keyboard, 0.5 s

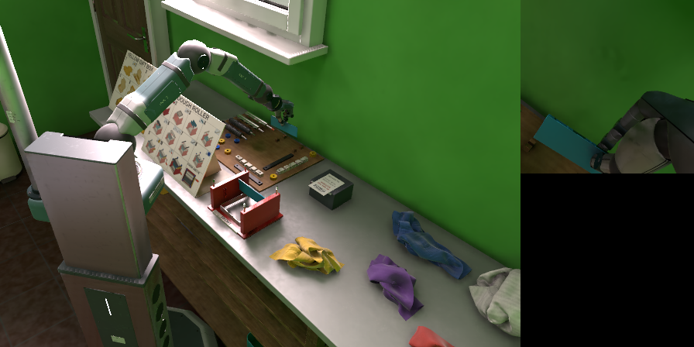R 118 872 1541, 8 98 17, 77 -17 61, 0, tips 15 38 124, 17 52 126, 7 44 67. Base. Camera 1890, 1 59 80, 100 -2 0

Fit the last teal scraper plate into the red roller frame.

> a27 r41 s37 i1 e1
